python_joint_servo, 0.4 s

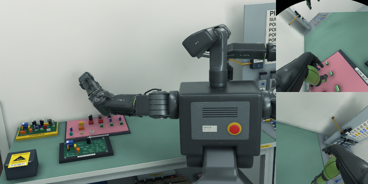R joints 113 22 -88 108 -103 99 -82, 459 -38 1054, 0 0 -100, 97 -26 0, 96, tips 15 -12 123, 21 106 124, 4 106 125, -13 107 122, -28 104 102. L joints 69 58 -37 38 93 -105 -92, 475 537 906, 0 -1 -100, -32 95 -1, 14, tips 16 -27 125, 15 -67 126, 7 -44 74, -10 -40 66, -22 -39 60. Torso joints 349. Base. Camera -1204 83 1559, 94 17 -30, 15 -99 -7
right.servo_j([1.976, 0.381, -1.543, 1.879, -1.800, 1.736, -1.439])
right.gripper.move(0.096)
right.move_thumb(0.015, -0.012, 0.123)
right.move_index(0.021, 0.106, 0.124)
right.move_middle(0.004, 0.106, 0.125)
right.move_ring(-0.013, 0.107, 0.122)
right.move_little(-0.028, 0.104, 0.102)
left.servo_j([1.199, 1.020, -0.639, 0.658, 1.628, -1.838, -1.599])
left.gripper.move(0.014)
left.move_thumb(0.016, -0.027, 0.125)
left.move_index(0.015, -0.067, 0.126)
left.move_middle(0.007, -0.044, 0.074)
left.move_ring(-0.010, -0.040, 0.066)
left.move_little(-0.022, -0.039, 0.060)
torso.move(0.349)
base.move(0.000, 0.000, 0.000)

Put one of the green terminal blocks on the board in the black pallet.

right.servo_j([1.975, 0.381, -1.543, 1.878, -1.800, 1.735, -1.440])
left.servo_j([1.162, 1.022, -0.632, 0.665, 1.635, -1.815, -1.611])
left.move_thumb(0.015, -0.027, 0.125)
left.move_middle(0.006, -0.044, 0.074)
left.move_ring(-0.010, -0.041, 0.065)
left.move_little(-0.021, -0.039, 0.059)
